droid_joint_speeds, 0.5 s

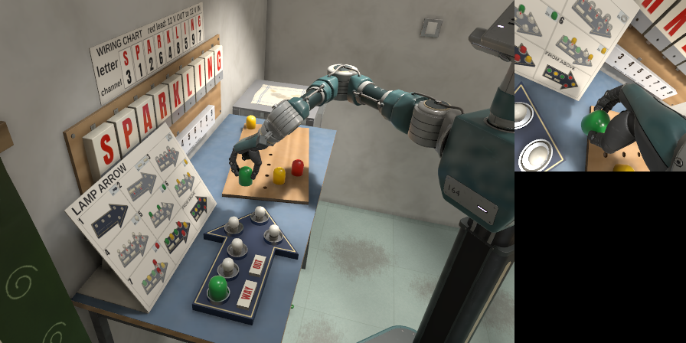R joints 88 87 -90 119 51 -84 86, 456 -437 132, 1 0 -100, 62 -78 1, 33, tips 15 22 124, 24 70 125, 7 71 125, -10 43 56, -22 42 51. Torso joints 701. Base. Camera 840 417 758, -37 -75 -55, -90 43 3

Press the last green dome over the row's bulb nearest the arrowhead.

[0.09, -0.66, -0.11, -0.11, 0.02, -0.30, 0.42, 0.81, -0.004, -0.021, 0.012, 0.002, 0.012, 0.004, 0.000, 0.010, 0.004, 0.000, 0.000, 0.000, 0.000, 0.000, 0.000, 0.001, 0.000, 0.000, 0.000]
